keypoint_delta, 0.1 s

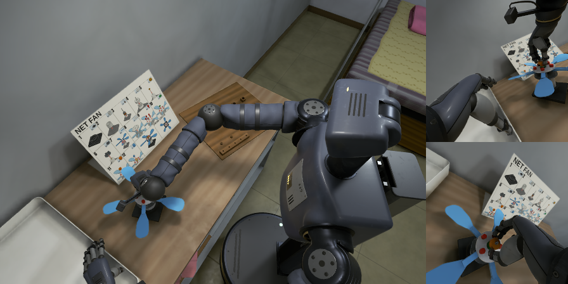R -221 933 409, 0 100 1, -60 -1 80, 32, tips 15 24 124, 24 71 125, 6 71 125, -10 41 58, -22 42 52. L -293 937 182, -10 82 56, 60 50 -62, 96, tips 15 12 123, 21 -106 124, 4 -106 125, -13 -107 122, -28 -104 102. Base. Camera 1088, 4 82 57, 100 -5 0

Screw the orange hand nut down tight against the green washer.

R501500501519499515480500482t500498500i500500500m501500500r500499505l501498503 L500500500 B500500500
